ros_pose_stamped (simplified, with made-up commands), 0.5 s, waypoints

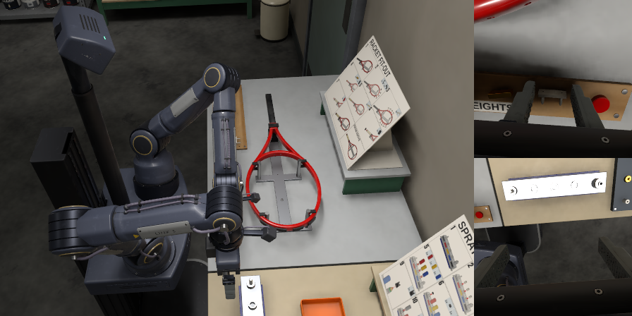R 307 -388 345, 0 0 -100, 0 -100 0, 110. L 310 -49 22, 0 0 -100, -1 -100 0, 44. Base. Camera 322 -901 1231, 2 70 -72, 100 -5 -3
right_pose: {position: {x: 0.3073, y: -0.3879, z: 0.3448}, orientation: {x: -1.000, y: 0.000, z: 0.002, w: 0.001}}
right_gripper: {position: 0.1100}
left_pose: {position: {x: 0.3097, y: -0.0492, z: 0.0221}, orientation: {x: 1.000, y: -0.004, z: 0.000, w: 0.001}}
left_gripper: {position: 0.0439}
base: {forward: 0.0000, left: 0.0000, turn_left: 0.000}

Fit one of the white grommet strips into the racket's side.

right_pose: {position: {x: 0.3069, y: -0.3880, z: 0.3449}, orientation: {x: -1.000, y: 0.000, z: 0.002, w: 0.000}}
left_pose: {position: {x: 0.3099, y: -0.0489, z: 0.0179}, orientation: {x: 1.000, y: -0.004, z: 0.001, w: 0.001}}
left_gripper: {position: 0.0039}
base: {forward: 0.0000, left: -0.0001, turn_left: 0.000}
